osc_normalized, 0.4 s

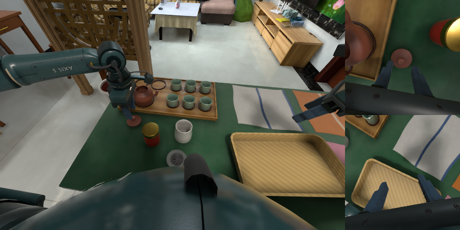R 409 -314 169, 24 24 -94, 70 -71 0, 65. L 427 212 69, -1 0 -100, -100 -8 1, 40. Base. Head 8 50. Camera 106 11 458, 64 9 -76, 14 -99 0

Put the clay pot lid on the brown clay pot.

[0.000, 0.000, 0.000, 0.000, 0.000, 0.000, -0.18, 0.002, 0.001, -0.097, 0.000, 0.000, 0.000, 0.27, 0.000, 0.000, 0.000, 0.000, 0.000]
